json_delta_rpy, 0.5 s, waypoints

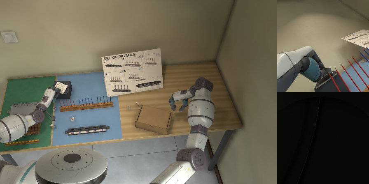R 873 -273 962, -9 1 -100, -3 100 1, 20, tips 21 38 153, 30 78 155, 5 78 154. L 785 539 915, 83 3 -55, -55 -2 -83, 0, tips 21 -51 151, 26 -64 155, 9 -55 79. Base. Camera -200 -341 2403, 60 19 -78, 31 -95 1

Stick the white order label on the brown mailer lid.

{"right": {"position": {"x": 0.2, "y": 0.1, "z": -0.5}, "thumb": {"thumb_x": -0.2, "thumb_y": 0.0, "thumb_z": 0.0}, "index": {"index_x": 0.0, "index_y": 0.2, "index_z": 0.1}, "middle": {"middle_x": 0.0, "middle_y": -0.5, "middle_z": 0.2}}, "left": {"position": {"x": -6.4, "y": -22.4, "z": 89.0}, "rotation": {"roll": -0.5, "pitch": 0.2, "yaw": -0.3}, "thumb": {"thumb_x": 3.4, "thumb_y": -23.0, "thumb_z": -10.5}, "index": {"index_x": 4.8, "index_y": 29.3, "index_z": -14.9}, "middle": {"middle_x": 0.1, "middle_y": 0.5, "middle_z": 0.6}}}
